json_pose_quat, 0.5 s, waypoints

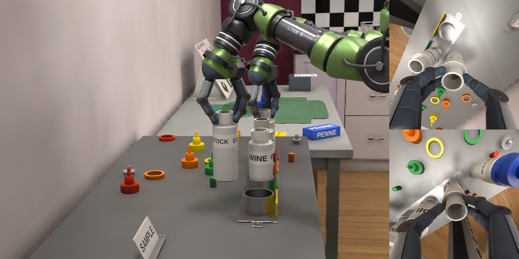R 395 -252 150, -2 -3 -100, -49 -87 4, 38, tips 0 -27 145, 12 28 147, -12 28 146. L 471 16 203, -1 -2 -100, 87 50 -2, 29, tips 0 22 145, 12 -23 146, -12 -23 146. Base. Camera 341 1285 483, 15 -96 -23, -99 -15 -3
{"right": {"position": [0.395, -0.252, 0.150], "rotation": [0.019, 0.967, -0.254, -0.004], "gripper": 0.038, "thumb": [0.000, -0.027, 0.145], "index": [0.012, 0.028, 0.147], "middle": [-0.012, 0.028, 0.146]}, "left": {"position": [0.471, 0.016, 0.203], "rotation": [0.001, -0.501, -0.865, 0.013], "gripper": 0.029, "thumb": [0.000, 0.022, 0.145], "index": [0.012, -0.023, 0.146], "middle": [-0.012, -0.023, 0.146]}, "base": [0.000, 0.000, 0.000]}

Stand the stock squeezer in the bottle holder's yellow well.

{"right": {"position": [0.457, -0.302, 0.144], "rotation": [0.018, 0.945, -0.326, -0.006], "gripper": 0.046, "thumb": [0.000, -0.030, 0.146], "index": [0.012, 0.030, 0.147], "middle": [-0.012, 0.031, 0.146]}, "left": {"position": [0.397, 0.076, 0.212], "rotation": [0.008, -0.420, -0.907, 0.016], "gripper": 0.014, "thumb": [0.000, 0.010, 0.141], "index": [0.012, -0.013, 0.144], "middle": [-0.012, -0.013, 0.144]}}
